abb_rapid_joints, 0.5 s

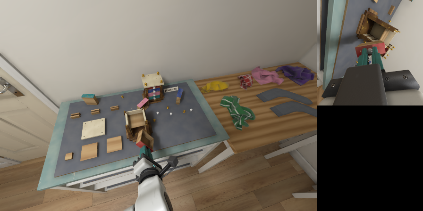R joints -144 41 120 121 -48 -43 -108, 677 189 167, 82 0 -58, 47 57 67, 13. Torso joints 597. Base. Camera 514 176 680, 58 -15 -80, -26 -97 0
MoveAbsJ [-143.8,40.9,120.1,121.4,-48.4,-43.2,-108.0], vmax, fine, tool0;
g_MoveTo 13.3;
Set_torso [597.3];
Set_base [0.0,0.0,0.0];

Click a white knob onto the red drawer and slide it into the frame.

MoveAbsJ [-141.8,43.7,128.8,108.9,-76.6,-15.1,-126.4], vmax, fine, tool0;
g_MoveTo 0.3;
